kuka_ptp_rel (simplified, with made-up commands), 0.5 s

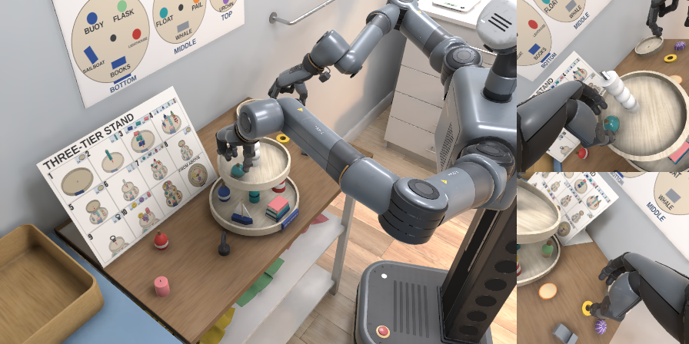R joints 81 76 -70 131 63 -76 78, 550 -128 174, 0 0 -100, 100 0 0, 49, tips 17 14 124, 26 79 125, 6 80 124, -13 40 67. L joints 93 78 -80 106 102 -52 8, 626 175 206, 0 0 -100, -77 64 0, 43, tips 16 -17 124, 26 -77 125, 6 -75 125, -13 -40 66. Torso joints 542. Base. Camera 393 1018 970, 16 -72 -68, -98 -21 0

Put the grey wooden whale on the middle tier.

R: PTP_REL {A1 0.00, A2 0.04, A3 0.01, A4 0.05, A5 0.00, A6 0.00, A7 0.01}
R: GRIP(48.7)
L: PTP_REL {A1 0.01, A2 0.03, A3 0.00, A4 0.05, A5 -0.01, A6 0.00, A7 0.03}
L: GRIP(69.9)
L: SET_thumb({thumb_x 0.9, thumb_y 26.0, thumb_z -1.6})
L: SET_index({index_x 2.6, index_y -24.4, index_z -1.6})
L: SET_middle({middle_x 0.0, middle_y 28.4, middle_z -43.7})
